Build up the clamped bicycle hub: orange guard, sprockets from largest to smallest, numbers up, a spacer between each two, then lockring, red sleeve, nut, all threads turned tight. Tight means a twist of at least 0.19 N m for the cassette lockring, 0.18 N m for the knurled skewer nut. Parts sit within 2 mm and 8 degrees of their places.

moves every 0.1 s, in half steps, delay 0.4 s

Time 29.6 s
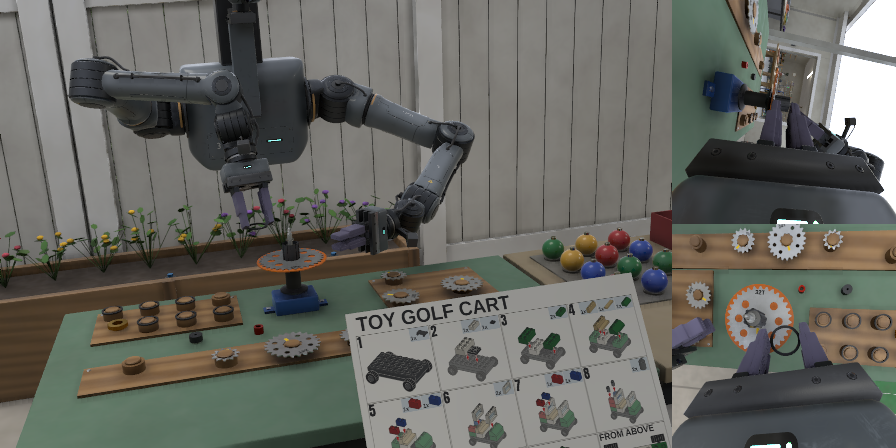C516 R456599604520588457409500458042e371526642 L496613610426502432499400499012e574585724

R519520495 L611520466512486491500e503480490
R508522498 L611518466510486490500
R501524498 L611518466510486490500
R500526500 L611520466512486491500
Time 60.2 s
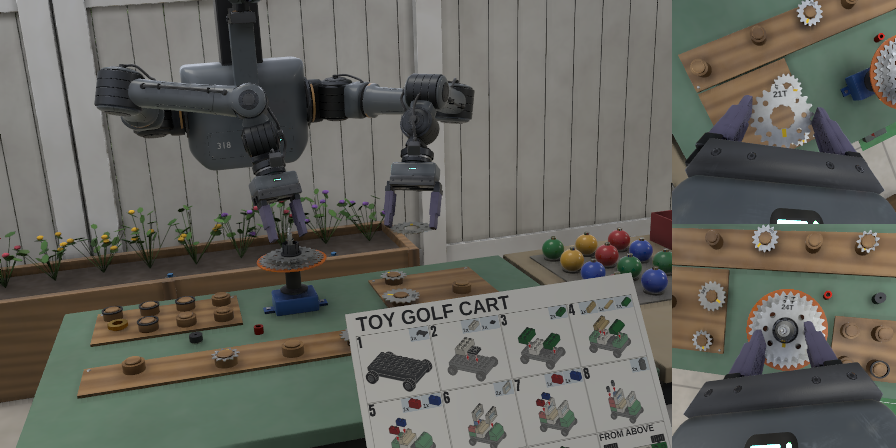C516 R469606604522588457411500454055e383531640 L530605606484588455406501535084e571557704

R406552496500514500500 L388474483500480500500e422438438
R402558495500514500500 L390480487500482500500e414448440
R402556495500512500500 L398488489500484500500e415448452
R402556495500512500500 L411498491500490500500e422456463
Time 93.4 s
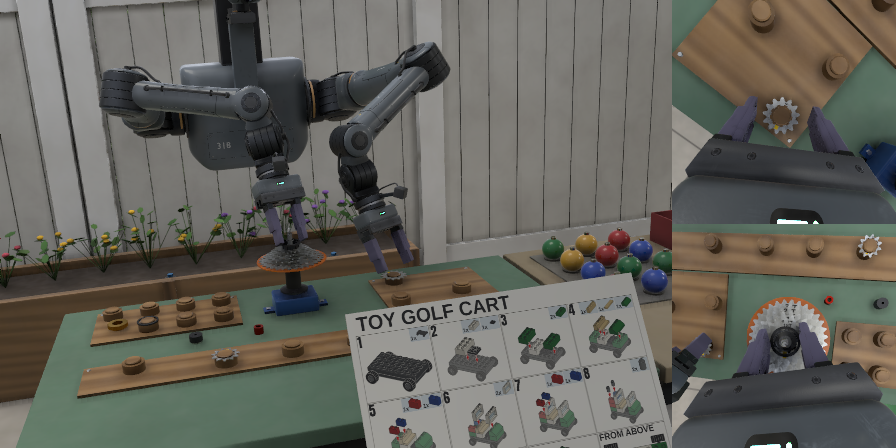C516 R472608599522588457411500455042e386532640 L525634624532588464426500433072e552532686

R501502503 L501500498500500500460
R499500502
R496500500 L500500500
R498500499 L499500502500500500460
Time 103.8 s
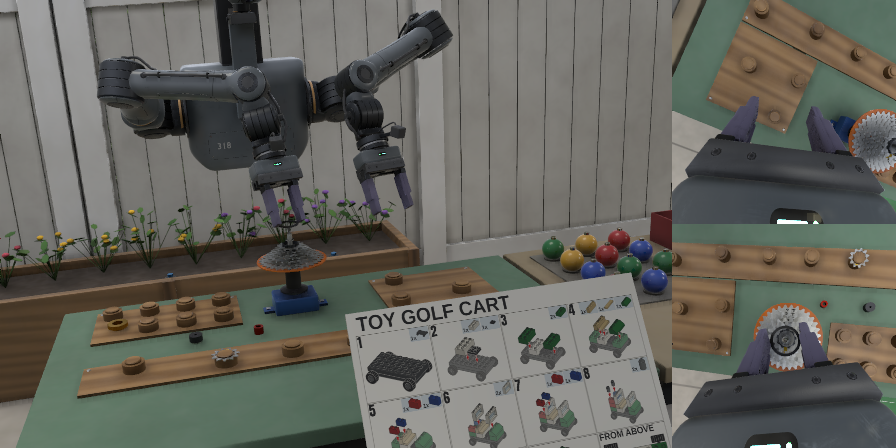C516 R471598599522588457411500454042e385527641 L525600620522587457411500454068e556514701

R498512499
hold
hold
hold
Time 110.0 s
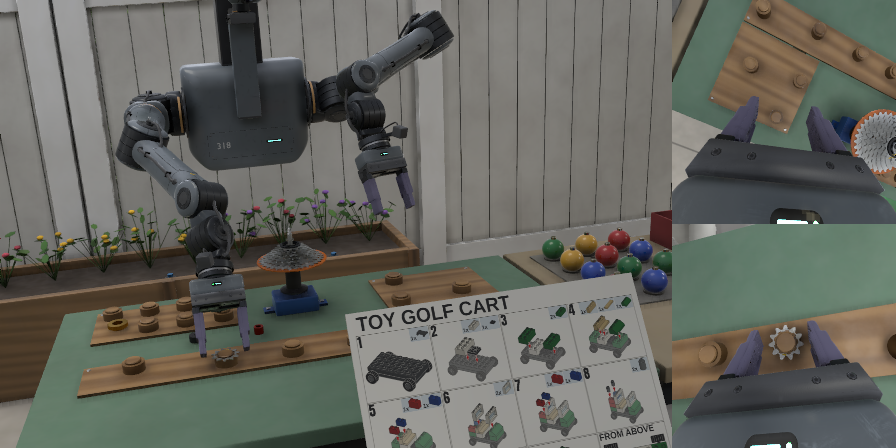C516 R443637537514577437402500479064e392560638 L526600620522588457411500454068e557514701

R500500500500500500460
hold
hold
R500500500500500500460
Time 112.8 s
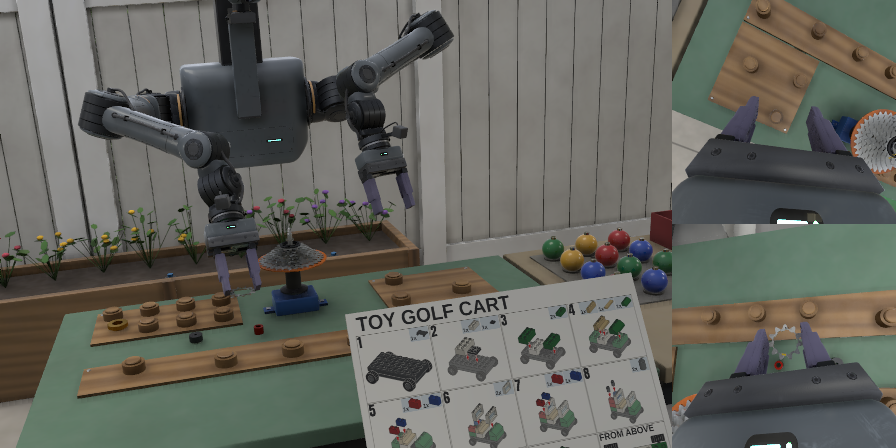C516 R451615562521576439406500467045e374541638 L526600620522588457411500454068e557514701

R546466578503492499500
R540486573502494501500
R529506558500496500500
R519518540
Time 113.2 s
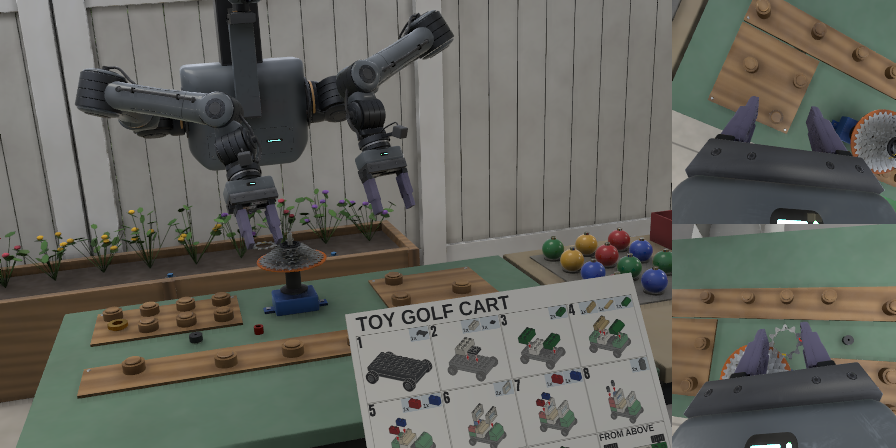C516 R462600581526576441409500459045e374530640 L526600620522588457411500454068e557514701

R510528524
R503534506
R502534501
R500528500
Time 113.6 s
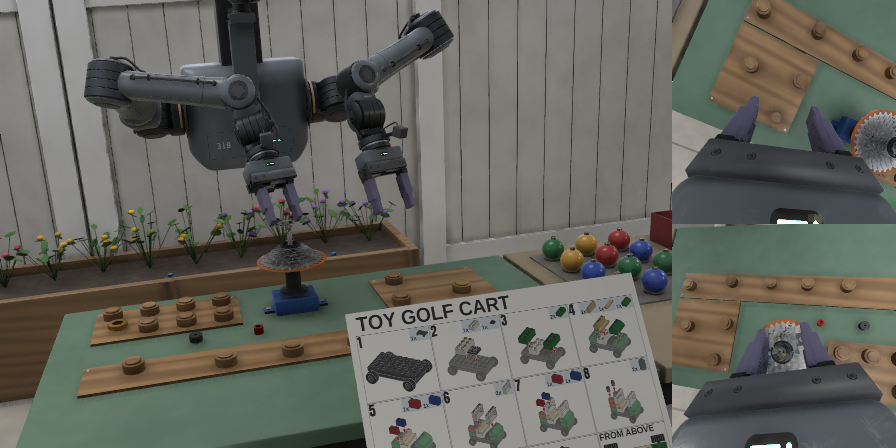C516 R470596596529576442411500455045e379527641 L526600620522588457411500454068e557514701

R500522500
R500514500e500500500
hold
hold
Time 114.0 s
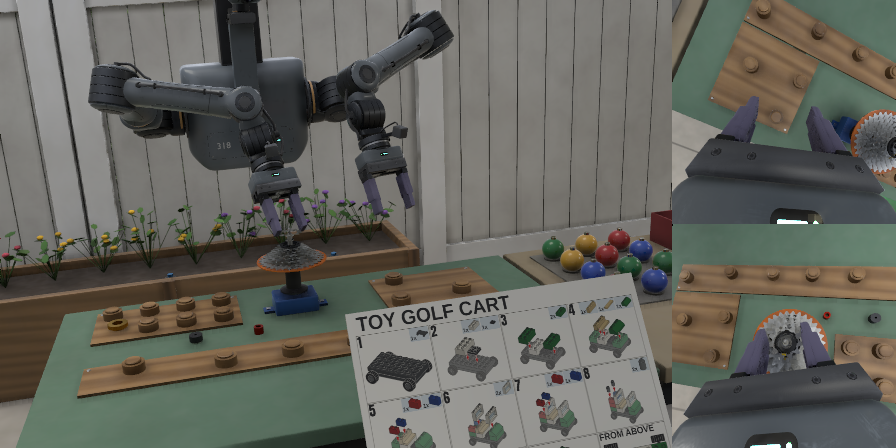C516 R472602599529576442411500455045e380530640 L526600620522588457411500454068e557514701

R500506500
R500510500
R500506500500498500500
R499502502
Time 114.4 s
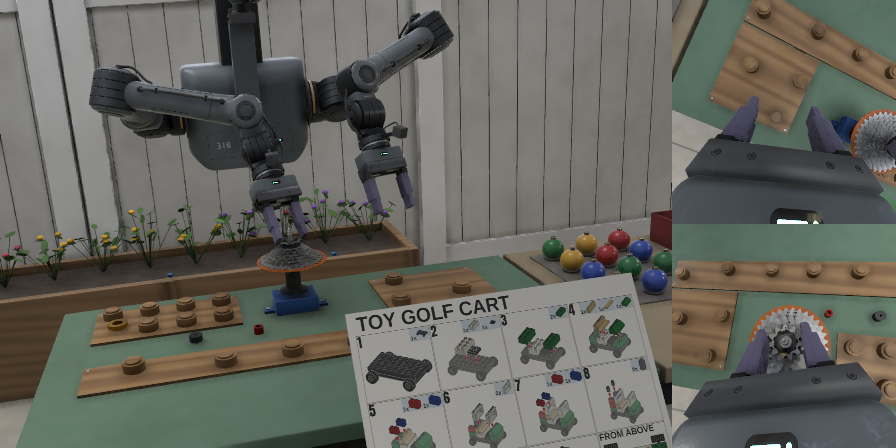C516 R472606599529576442411500455045e381531640 L526600620522588457411500454068e557514701

hold
R497500498
R499502497
R502502497
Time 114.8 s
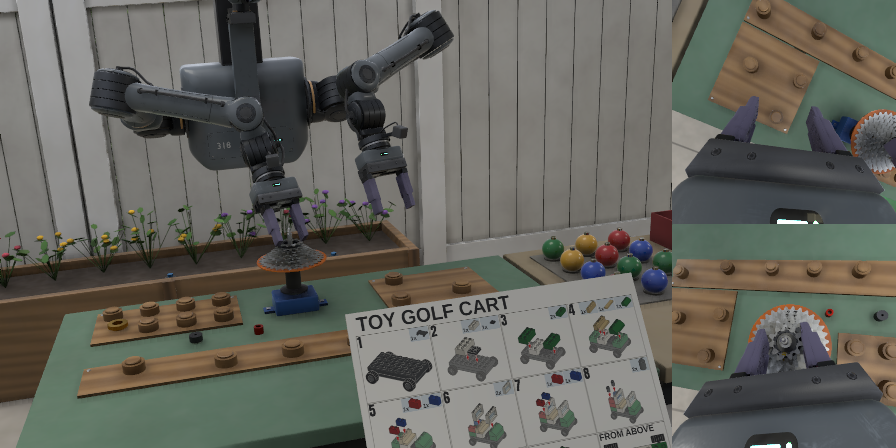C516 R472608599530576443411500454045e381532640 L526600620522588457411500454068e557514701

R502500501
R501500503
R499500502
R496500500
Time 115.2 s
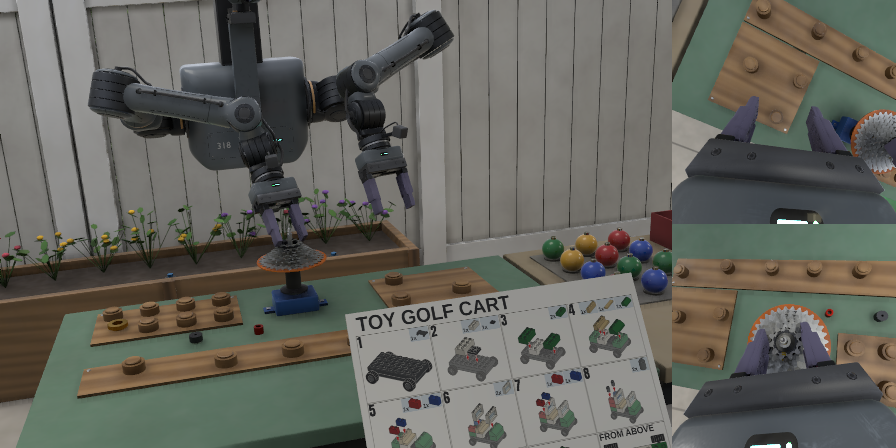C516 R471608599530576443411500454045e380532640 L526600620522588457411500454068e557514701

R498500499
hold
R500500500
hold
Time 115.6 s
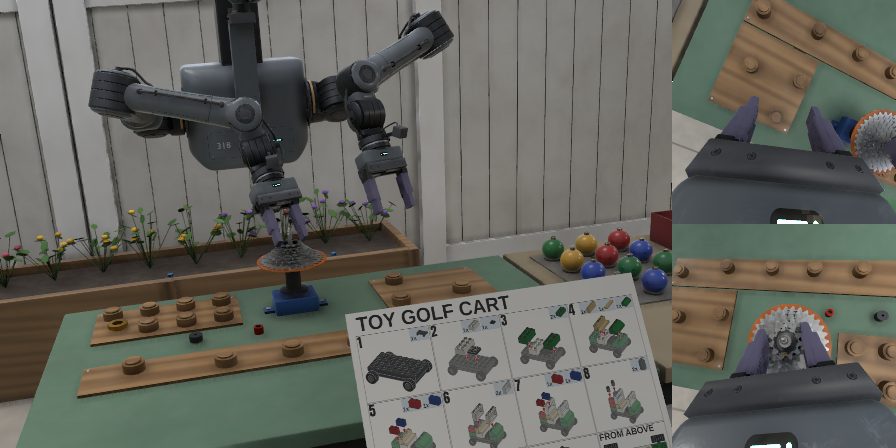C516 R471608600530576443411500454045e380532640 L526600620522588457411500454068e557514701

hold
R500500500500500500515
hold
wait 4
R499496502
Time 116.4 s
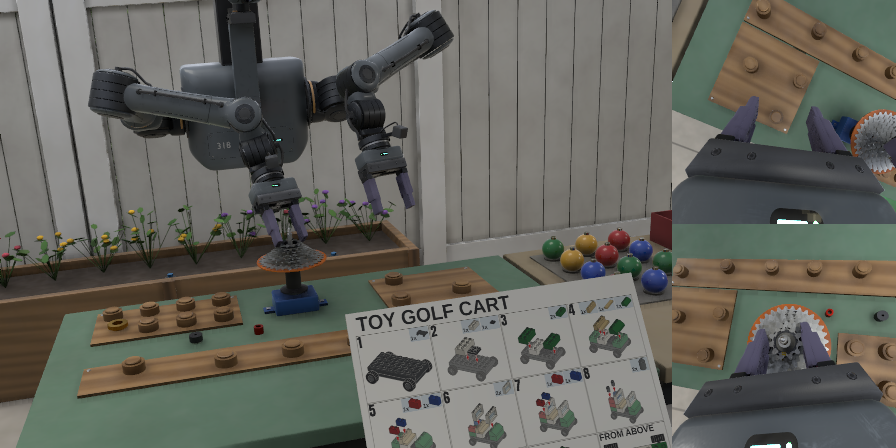C516 R471608599530576443411500454045e380532640 L526600620522588457411500454068e557514701

R497490505
R491480511
R483470518502500501500
R465468517504496505496
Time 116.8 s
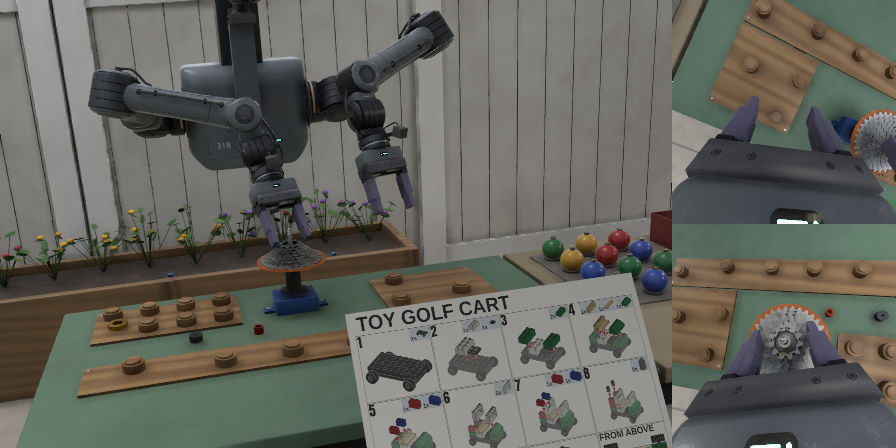C516 R471608599530576443411500454060e380532640 L526600620522588457411500454068e557514701

R443474507507490508500
R421486494511486513500
R404498483516482516500
R395504478518480517500e414496518
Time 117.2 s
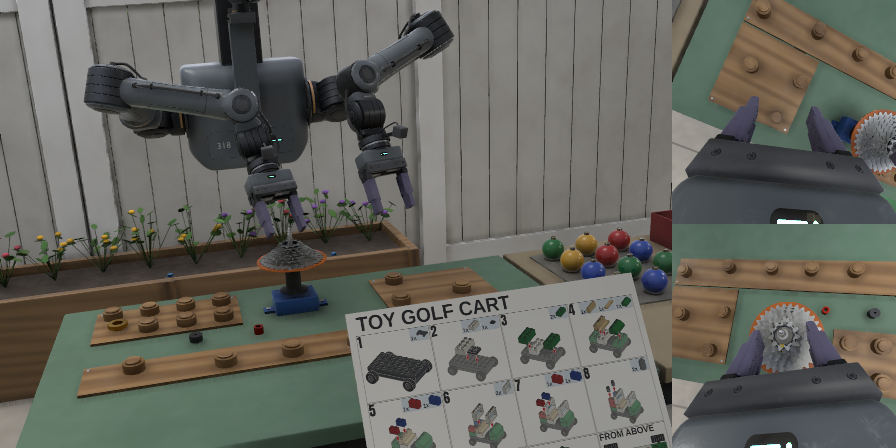C516 R468603603530577444411500453060e378529640 L526600620522588457411500454068e557514701

R392508476518480517500e424496521
R393516474518480517500
R395526475518480517500
R400538478518482517500
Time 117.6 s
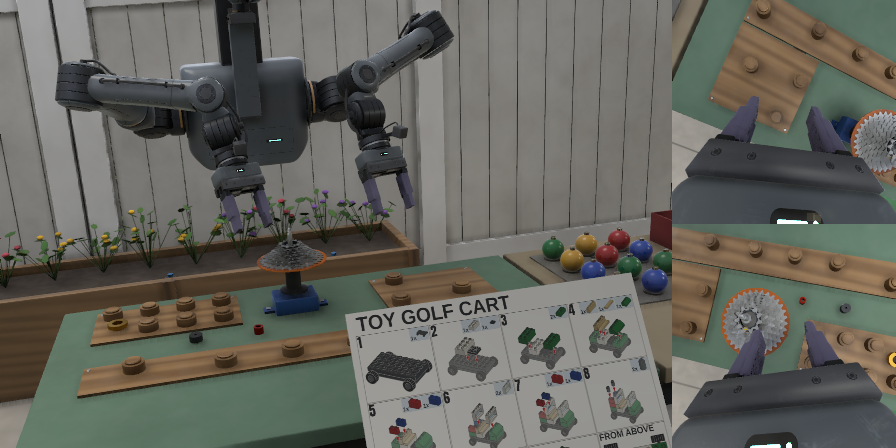C516 R450600601527585455418496443056e362527643 L526600620522588457411500454068e557514701

R404552478515482518500
R407560478515482518500
R407562478516482516500e491514500
R406562479516482516500
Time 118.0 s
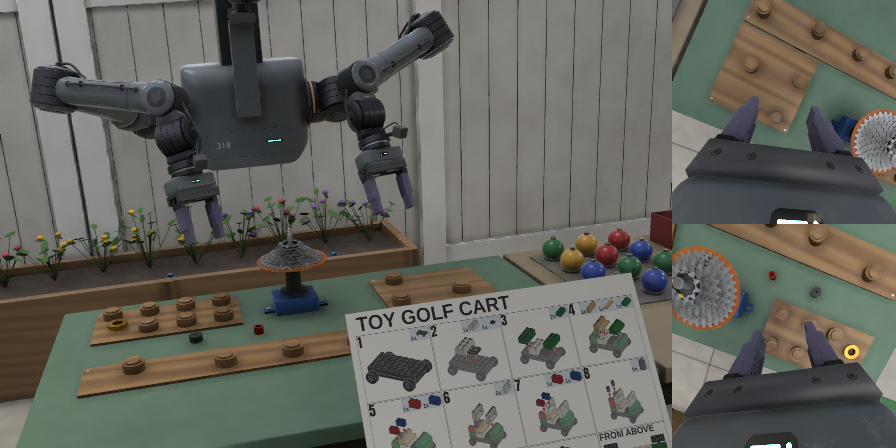C516 R426605595522593471428495431056e347528647 L526600620522588457411500454068e557514701

R407562478516480516500
R411560480515482515500
R418554482513484514500
R435542484509488512500
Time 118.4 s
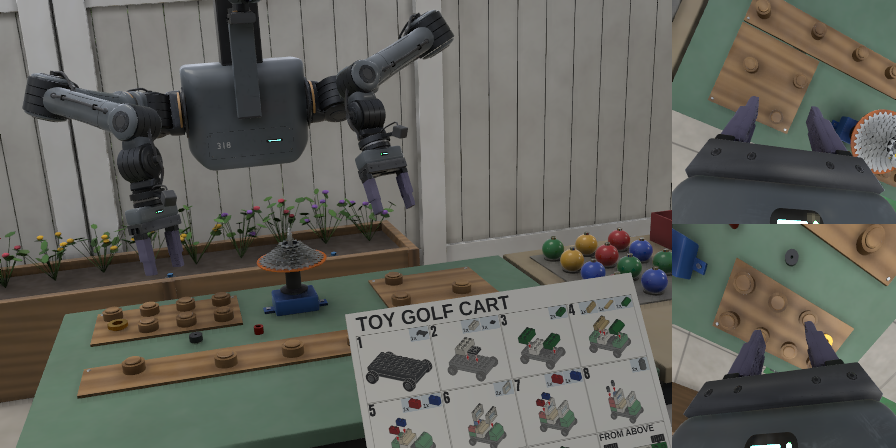C516 R408616591514598484438496422056e342532648 L526600620522587457411500454068e557514701

R459526491507492508500
R480514495
R492506498501498503500
hold
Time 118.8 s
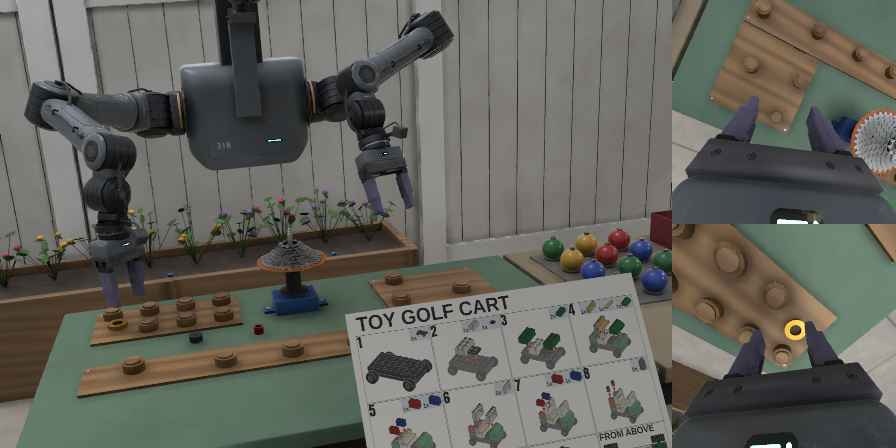C516 R386631586503600498451499413056e343537646 L526600620522588457411500454068e557514701

hold
hold
R500504500
R500512500
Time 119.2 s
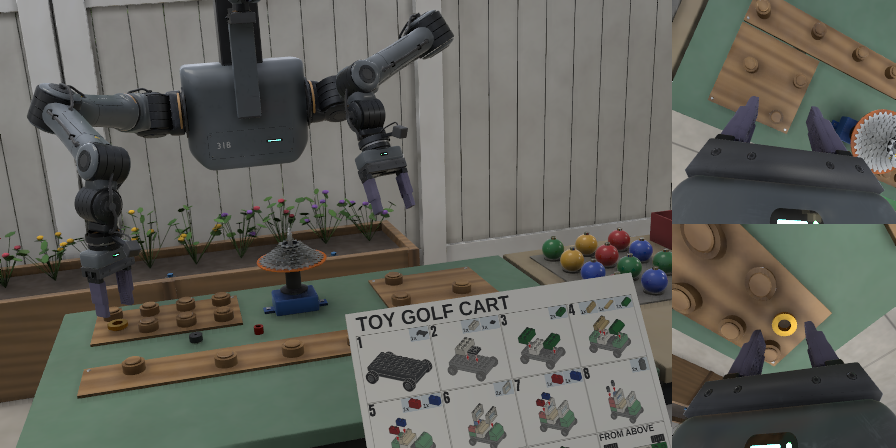C516 R382634585500600500454500411056e345538645 L526600620522588457411500454068e557514701

R500522500
R500528500
R500526500
R500524500
R500518500
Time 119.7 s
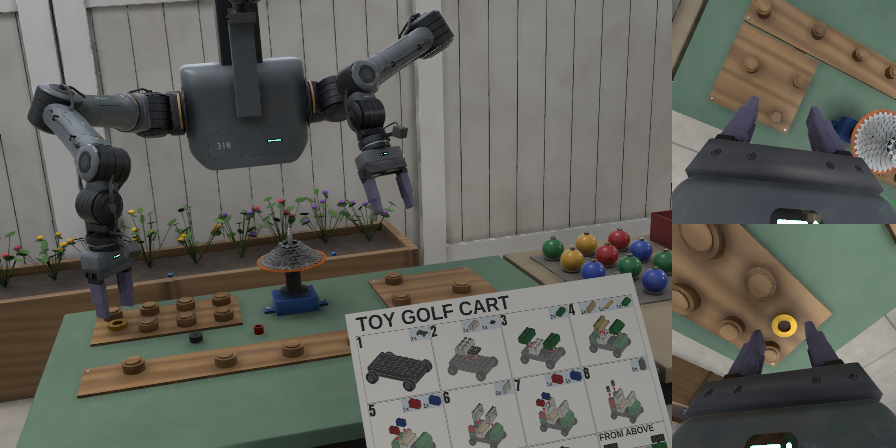C516 R382635585500600500453500412056e346539644 L526600620522588457411500454068e557514701

R500510500
R501504498
R498502499
hold
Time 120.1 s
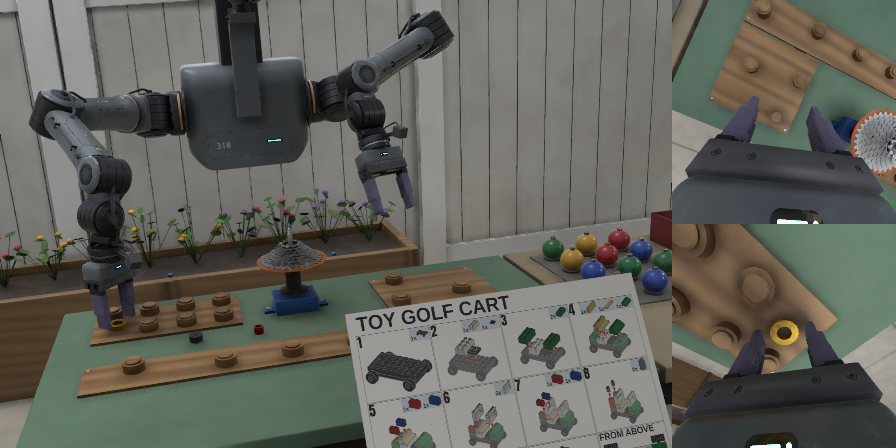C516 R382641585500600500453500412056e346542644 L526600620522588457411500454068e557514701

R500500500500500500460
R500500500500500500460
R500500500500500500460
R500500500500500500460
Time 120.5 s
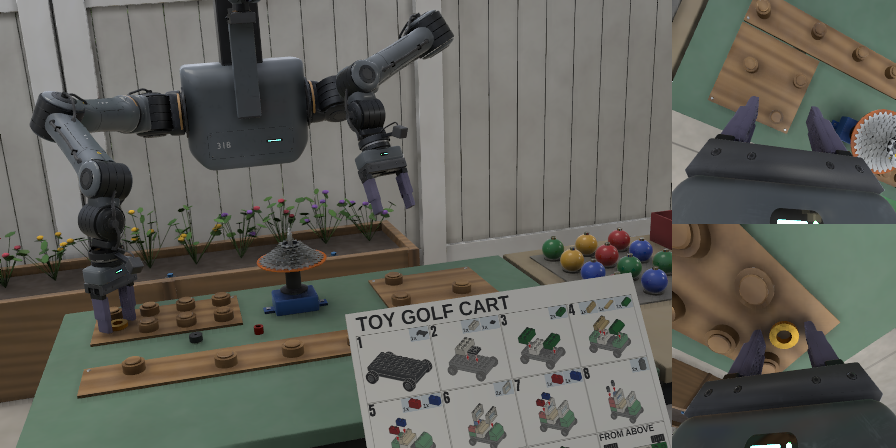C516 R382642585500600500453500412056e346543643 L526600620522588457411500454068e557514701

R500500500500500500461
hold
hold
hold
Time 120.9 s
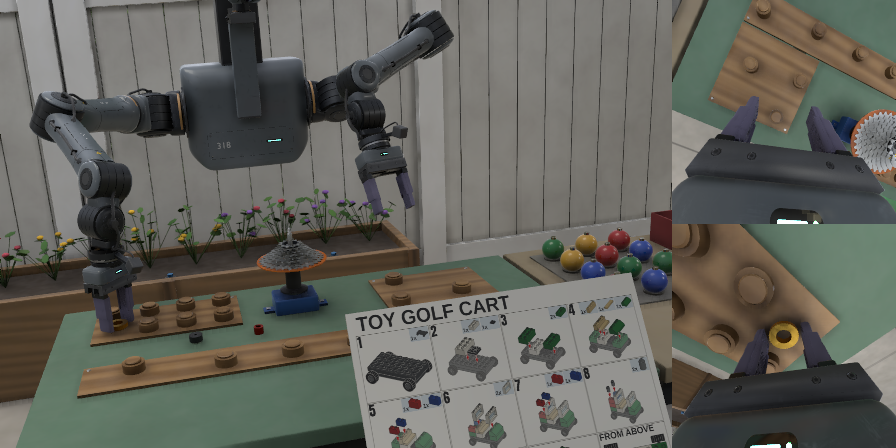C516 R382642585500600500453500412046e346543643 L526600620522588457411500454068e557514701

R500498500
R500494500
R500486500
R502480501
R509474500500494500500
R517468503500486500500
R536456506500472500500e515466502
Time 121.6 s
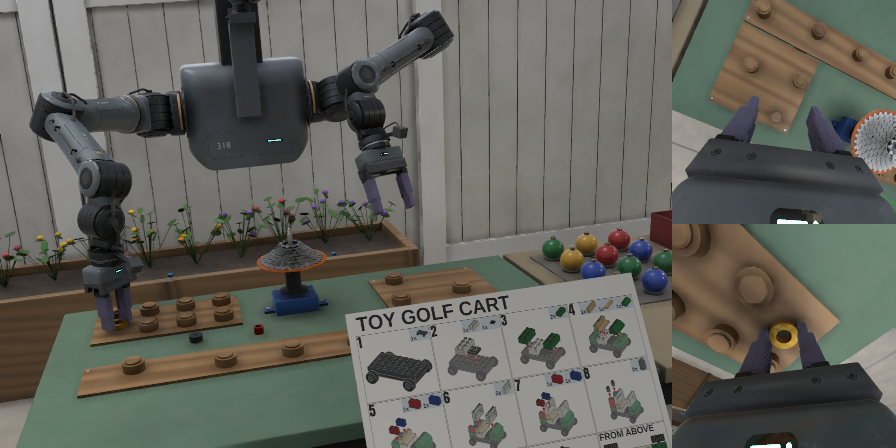C516 R381641585500600500453500411038e346542643 L526600620522588457411500454068e557514701

R554444510500456500500e528456500
R568436513502444501500
R575434514503438499500
R579434515501438498500
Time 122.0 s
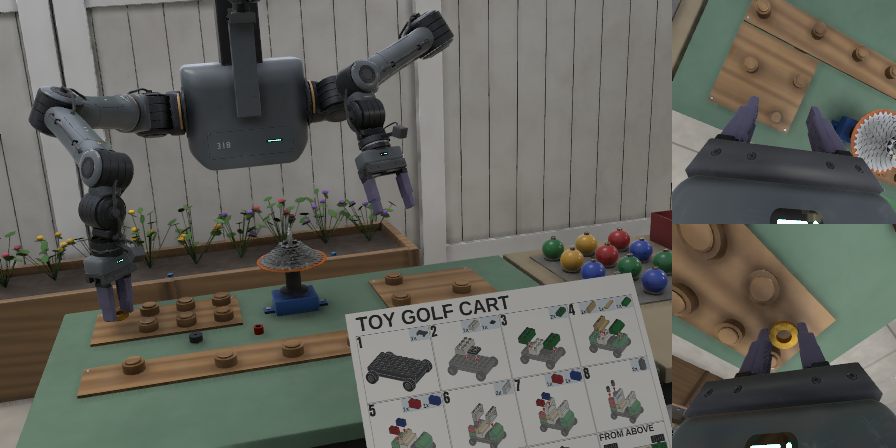C516 R383636586500600500458500409038e346539644 L526600620522588457411500454068e557514701

R582436516500442500500
R590442516500448500500
R598448518500456500500
R604452519500462500500
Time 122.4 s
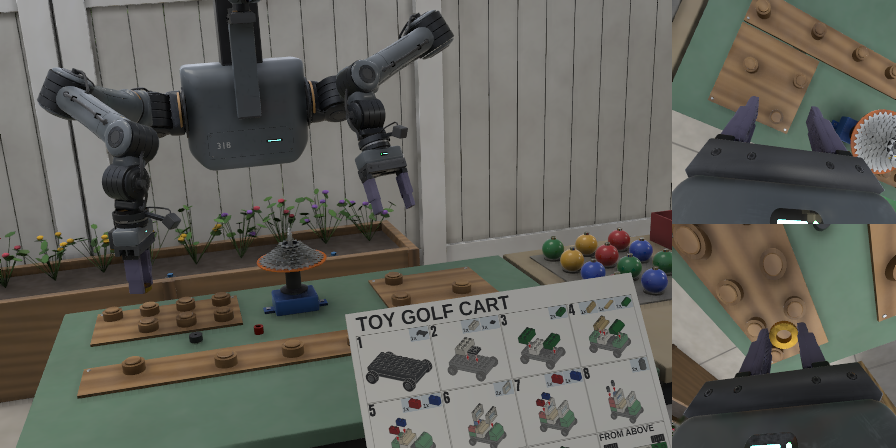C516 R398622588500600500497500400038e354529644 L526600620522587457411500454068e557514701

R608456519500464500500
R610456520500466500500
R610456520500466500500
R608460519500466500500
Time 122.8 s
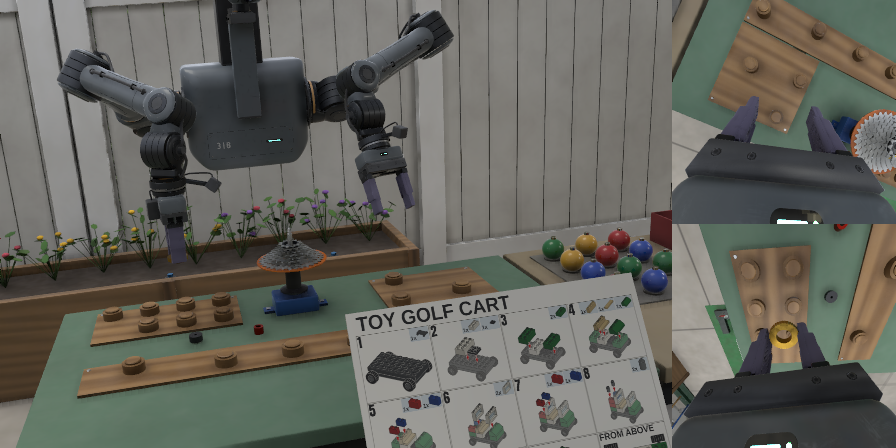C516 R417609592500600500537500407038e367521644 L526600620522588457411500454068e557514701

R606466520501468498500e599480532
R598478518501474498500e594486537
R585492516500480500500
R567508512498486499500
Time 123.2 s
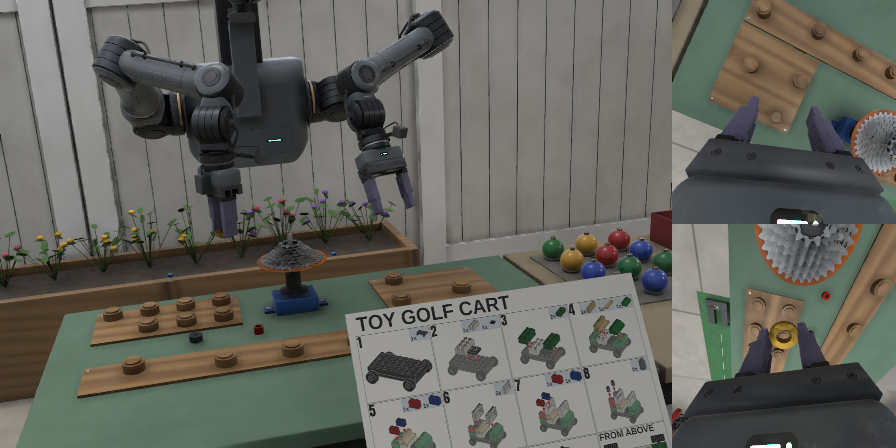C516 R442599596500600500561500421038e387516646 L526600620522587457411500454068e557514701

R546520508498490499500
R525528505
R511532501
R501532498
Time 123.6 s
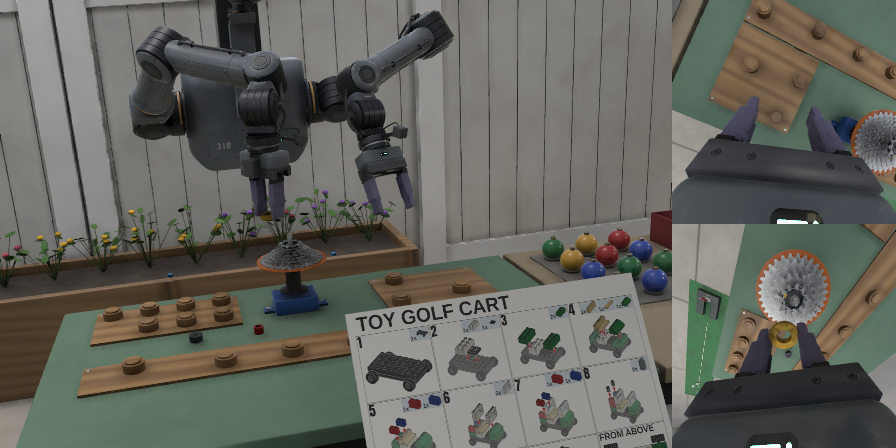C516 R464594600500600501576500435038e409514654 L526600620522588457411500454068e557514701

R498528499
R499522502
R500514500
hold
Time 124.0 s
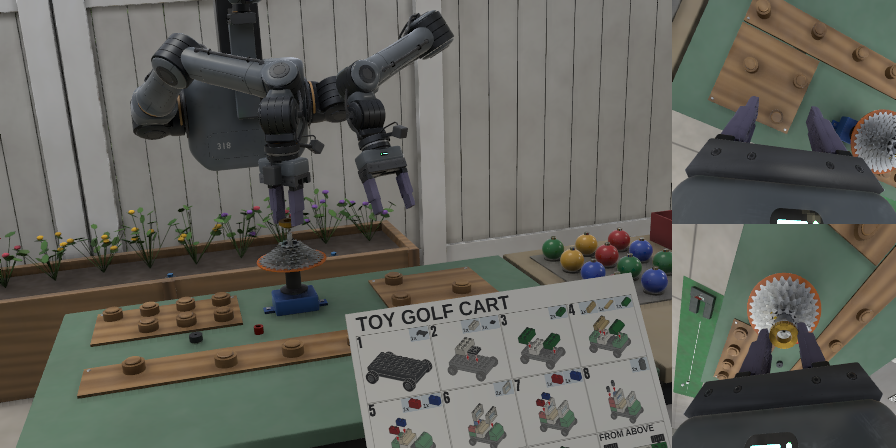C516 R470600602500600500579500439038e414518654 L526600620522588457411500454068e557514701

hold
hold
hold
R500502500
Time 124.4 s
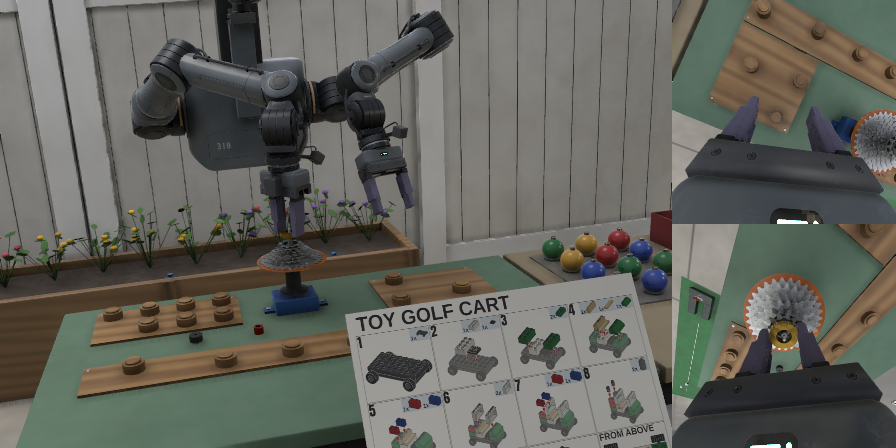C516 R470605602500600500579500439038e413520652 L526600620522588457411500454068e557514701

R500506500
R500510500
R500514500
R499512502
R499508502500508500500
R500504500500548500500
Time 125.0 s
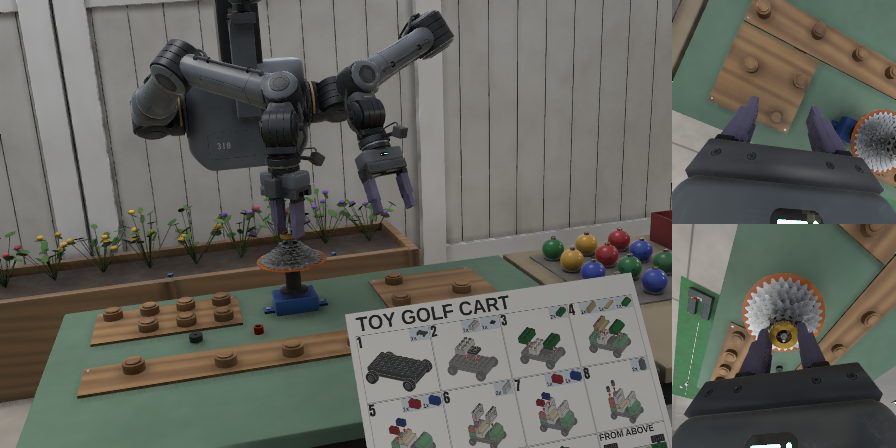C516 R470605602500600500579500439038e413521652 L526600620522588457411500454068e557514701

R500500500500590500500
R500500500500610500500
R500502500500614500500e504518493
R500502500500612500500e502508497
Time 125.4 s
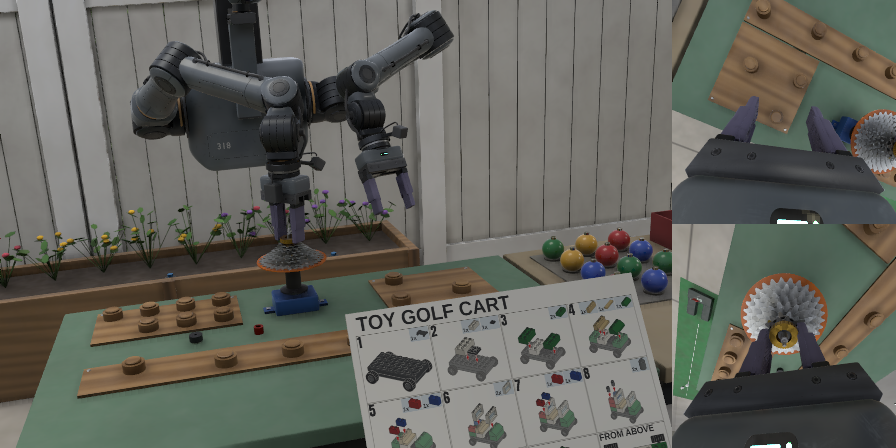C516 R470608602500600500577499437038e413522651 L526600620522588457411500454068e557514701

R500502500500612500500e502500501
R500502500500614500500e503498502
R500500500500614500500e502500501
R500500500500614500500e502502501
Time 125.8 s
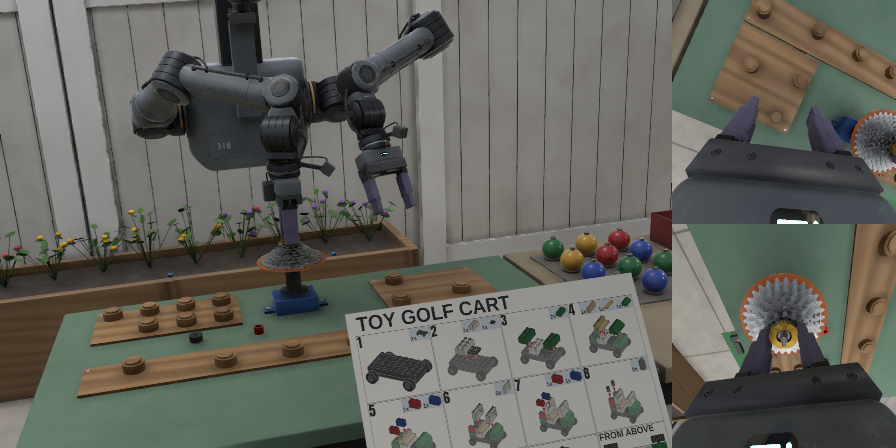C516 R470608602500600500511500401038e413526650 L526600620522587457411500454068e557514701

R500502500500612500500e502502501
R500502500500612500500e500500500
R500502500500614500500e501502498
R498500499500614500500e498500499
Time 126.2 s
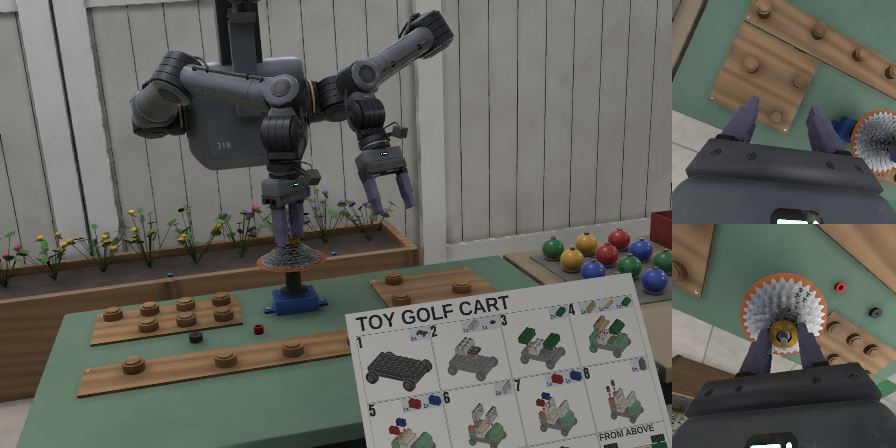C516 R470608602500600500431500427038e413526650 L526600620522588457411500454068e557514701

R498500499500612500500e498500499
R498500499500614500500e498500499
R498500499500614500500e498500499
R498502499500614500500e498500499
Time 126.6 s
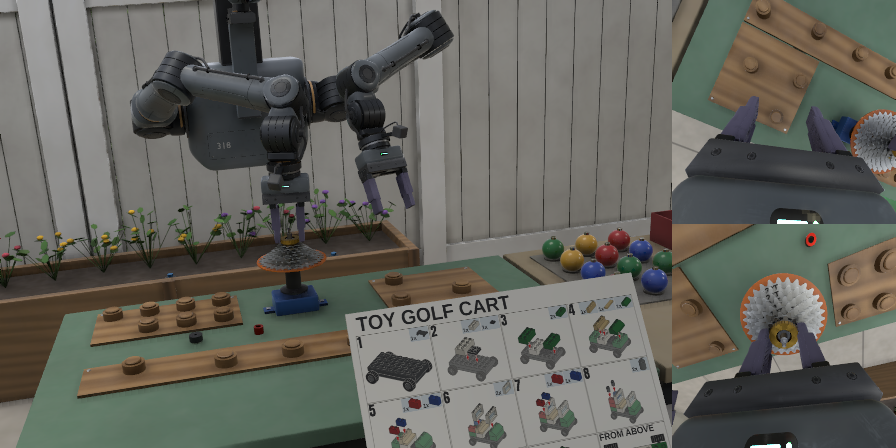C516 R470608602500600500400500506038e414527650 L526600620522587457411500454068e557514701

R500502500500614500500e498500499
R500502500500612500500e498500499
R500502500500612500500e497502498
R499500502500614500500e497502498
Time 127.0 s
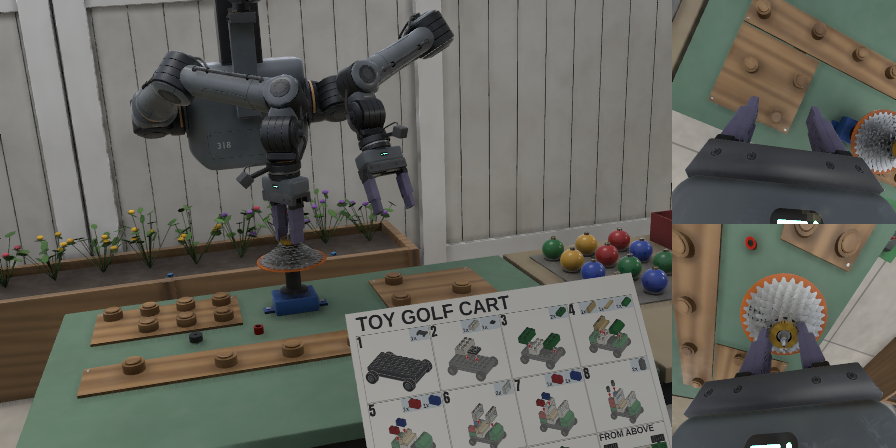C516 R470608602500600500440500580038e413527650 L526600620522588457411500454068e557514701

R499500502500614500500e500498500
R499500502500614500500e497494501
R500500500500614500500
R500500500500612500500e501516494
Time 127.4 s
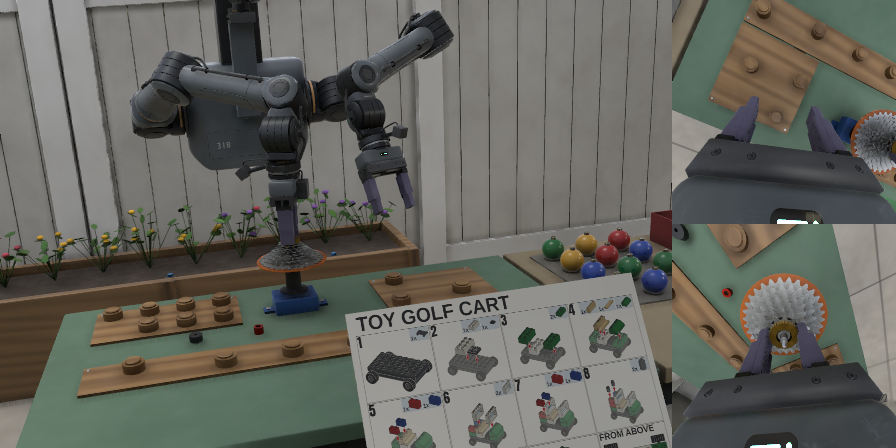C516 R470608602500600500522500598038e413527649 L526600620522588457411500454068e557514701

R500502500500604500510
R500502500500566500500
hold
hold
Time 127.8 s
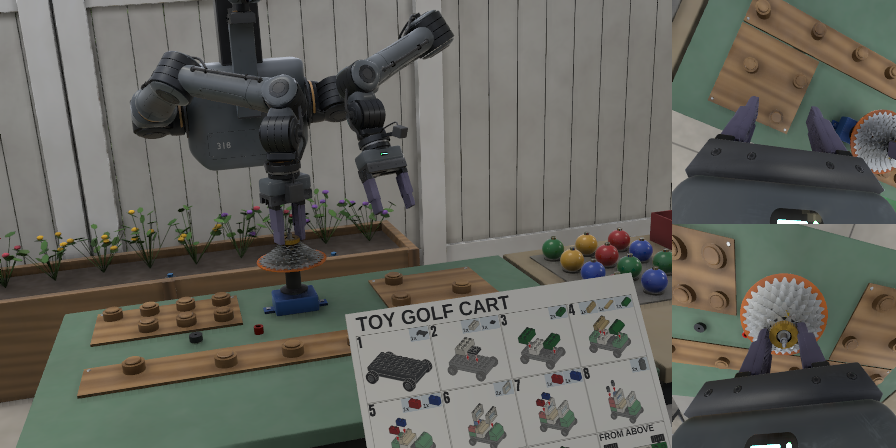C516 R470608602500600500589500546038e413527649 L526600620522587457411500454068e557514701

hold
R500500500
R500498500500500500500
hold
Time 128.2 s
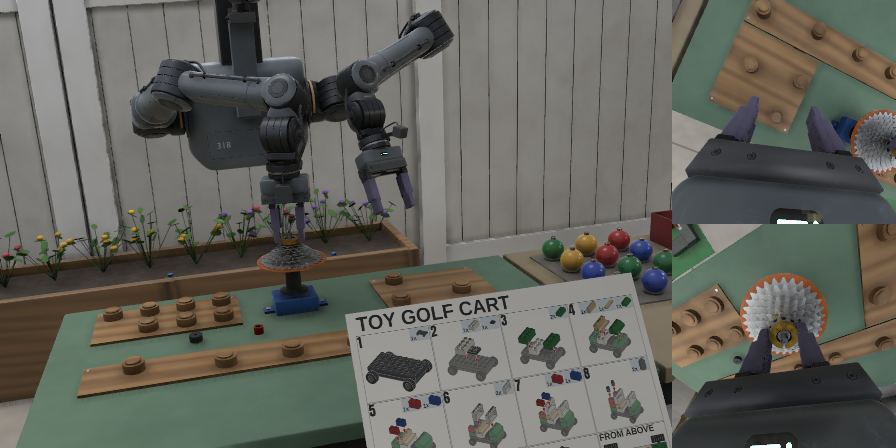C516 R470608602500600500600500497038e413530648 L526600620522587457411500454068e557514701

hold
hold
R500500500500454500500
R500500500500408500500e502478508
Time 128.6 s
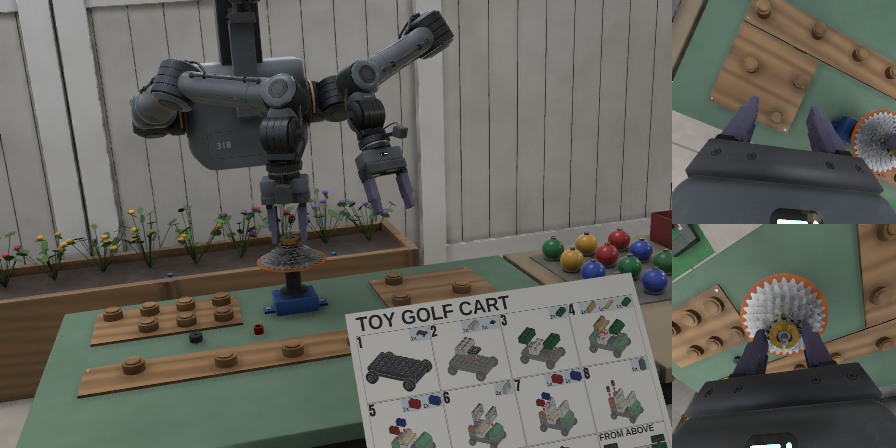C516 R470608602500600500600500497048e413530648 L526600620522588457411500454068e557514701

R500500500500394500500
R500500500500394500500
R500500500500394500500
R500500500500394500500
R500500500500394500500
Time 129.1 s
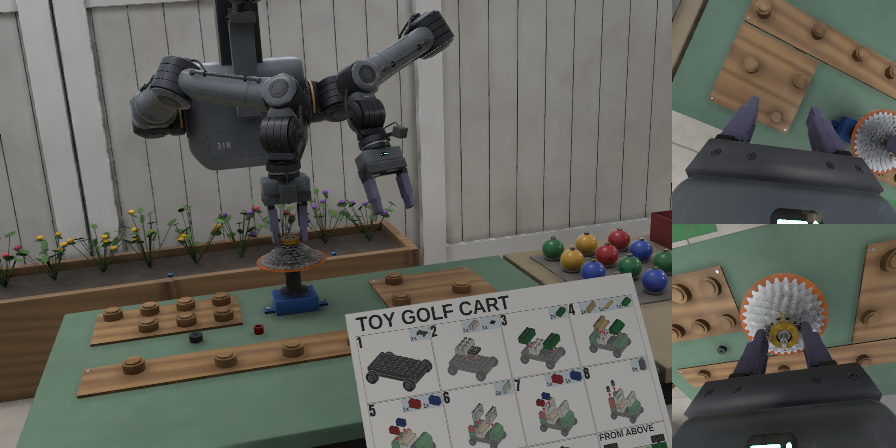C516 R470608602500600500595500531048e413528649 L526600620522588457411500454068e557514701

R500500500500392500500e502492505
R500500500500392500500e500502500
R500500500500394500500e501502498
R501500498498394499500e500498500
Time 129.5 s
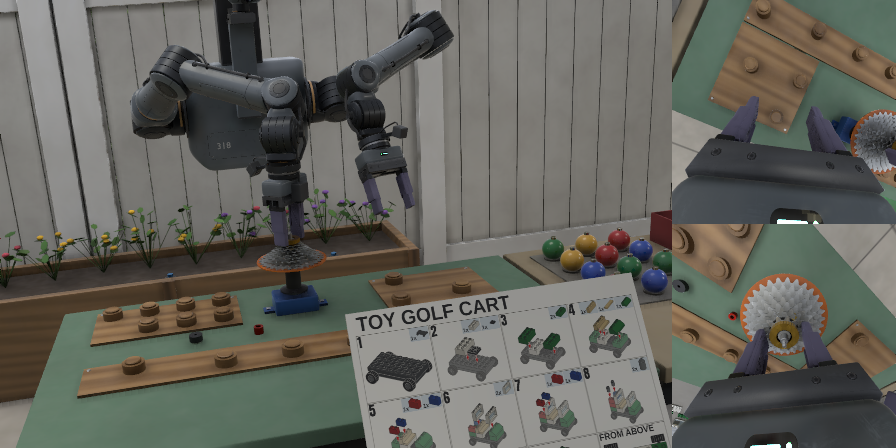C516 R470608602500600500542500591048e413523651 L526600620522588457411500454068e557514701

R501500498498394499500e497496501
R500500500500394500500e500500500
R499500502500394500500e501502498
R502500501500392500500e500502500
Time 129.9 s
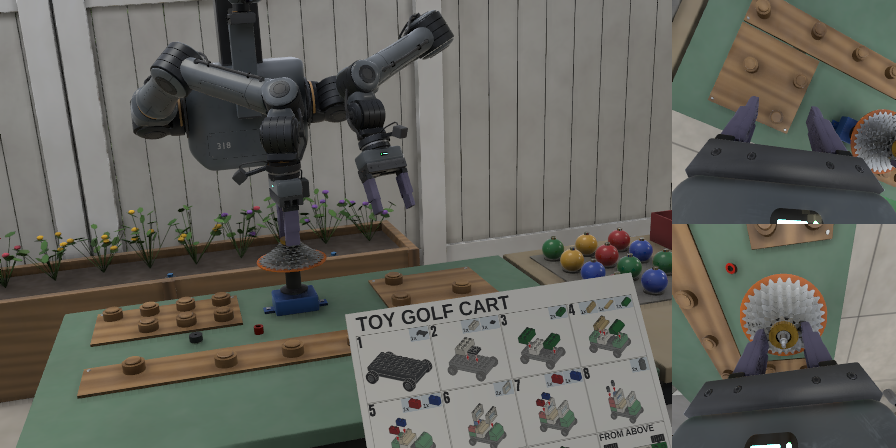C516 R470608602500600501471500596048e413522652 L526600620522588457411500454068e557514701

R500500500500392500500e502498501
R500500500500394500500e500500500
R500500500500394500500e497500501
R500500500500394500500e497500501
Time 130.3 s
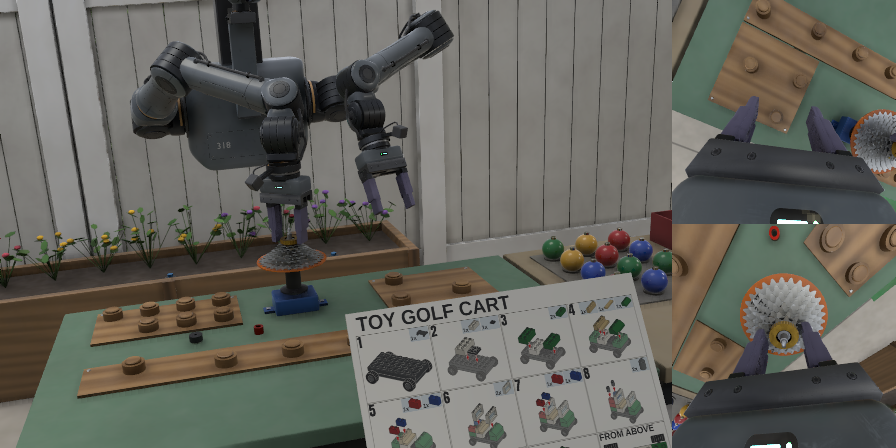C516 R470608602500600500411500545048e413522652 L526600620522587457411500454068e557514701

R500498500500392500500e499496502
R500500500500392500500e500498500
R500500500500394500500e500500500
R500500500500394500500e500502500
